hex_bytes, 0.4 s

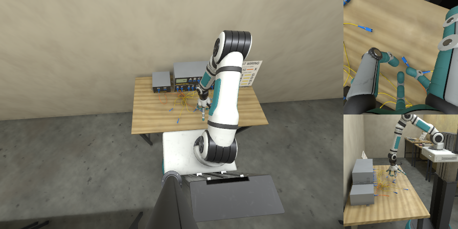R 286 891 460, 27 95 -15, -83 31 46, 24, tips 0 -20 133, 113 -36 129, 12 16 133, -12 16 132, -112 -36 130. Base. Camera 950, 0 91 41, 100 0 0

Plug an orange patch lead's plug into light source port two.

86F8127B0842785688D98800800800800800800800800800800800800800800800800800800
